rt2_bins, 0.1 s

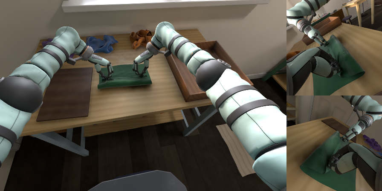R 617 -105 19, -31 3 -95, 3 100 3, 0, tips 13 35 102, 17 46 104, 4 47 103. L 618 61 20, -31 -4 -95, -4 100 -3, 0, tips 12 -35 103, 18 -46 105, 4 -45 105. Base. Camera 203 -16 487, 52 -14 -84, -18 -98 5

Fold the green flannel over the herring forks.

0 127 128 128 128 128 128 255 128 128 128 128 128 128 128 128 128 127 128 128 128 128 128 254 128 128 128 128 128 128 128 128 128 128 128 128
